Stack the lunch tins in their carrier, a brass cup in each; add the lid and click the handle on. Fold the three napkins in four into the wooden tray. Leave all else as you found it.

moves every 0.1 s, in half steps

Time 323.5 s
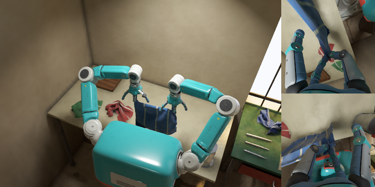C545 R549786507500600499508499400000t500494623i575500622m500506624r424500622e605727461 L494786526500600500487500401000t500507621i576500622m500496619r425500622e427752540

R495508478 L492510480
R495512470 L490514471
R492518463e504494484 L489520467498500500500
R492526465 L489530467
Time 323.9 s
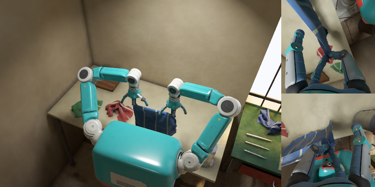C545 R548790501500600500508500400000t500494623i575500622m500506624r424500622e606726459 L493789521500600500487500401000t500507621i576500622m500496619r425500622e425753540

R494534474 L490536473
R503540497 L499538498
R508540518500500500500 L506540520e494520509
R510534535 L511536533
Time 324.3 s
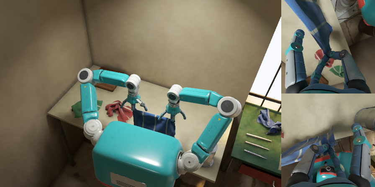C545 R548798500500600499508499400000t500494623i575500622m500506624r424500622e607728461 L492798520500600499487499401000t500507621i576500622m500496619r425500622e424756542

R513528540 L513528540
R515526541 L515526542
R515526542 L515526542
R512526544 L513526542
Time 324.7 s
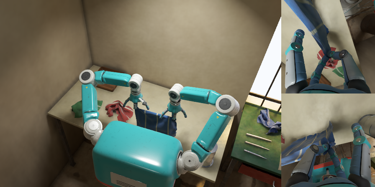C545 R551805510500600499508499400000t500494623i575500622m500506624r424500622e607732467 L495805529500600499487499401000t500507621i576500622m500496619r425500622e425762544

R513526542 L513528540
R513528540 L513528540
R514530538 L513530540
R514530538e493518521 L514532538
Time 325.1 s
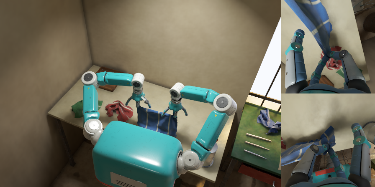C545 R554812519500600499508499400000t500494623i575500622m500506624r424500622e606738473 L498812539500600499487499401000t500507621i576500622m500496619r425500622e427767546

R512532538 L514532538
R512534538 L512532538
R512534536 L512534536
R512532536 L512534536e511516505
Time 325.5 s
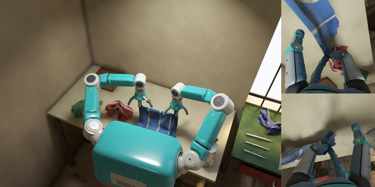C545 R557820528500600499508499400000t500494623i575500622m500506624r424500622e605743478 L502820547500600499487499401000t500507621i576500622m500496619r425500622e430772547

R512532536 L511534533
R512534536 L511534533
R512536536 L512534536
R510534535 L512534536
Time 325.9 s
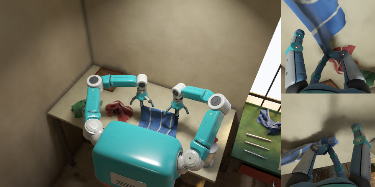C545 R560828536500600499508499400000t500494623i575500622m500506624r424500622e604749483 L504828555500600499487499401000t500507621i576500622m500496619r425500622e433776548

R511532533 L512532536
R513532534 L510532535
R512534536 L510534535
R512534538 L512534536
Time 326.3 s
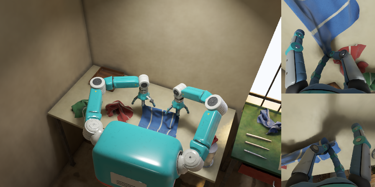C545 R563836544500600500508500400000t500494623i575500622m500506624r424500622e602756488 L507836563500600499487499401000t500507621i576500622m500496619r425500622e436781549

R510532535 L513534534500500498500
R513532534 L511534533
R512534536 L510534535
R512534536 L512534536
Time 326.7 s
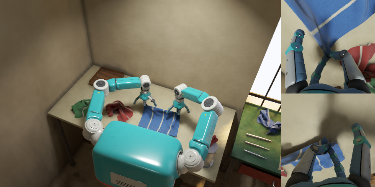C545 R565844552500600500508500400000t500494623i575500622m500506624r424500622e599765493 L510844571500600499487499401000t500507621i576500622m500496619r425500622e441786549

R512532536 L512534536
R510532535 L513532534
R511532533 L513532534
R511530531 L511530531
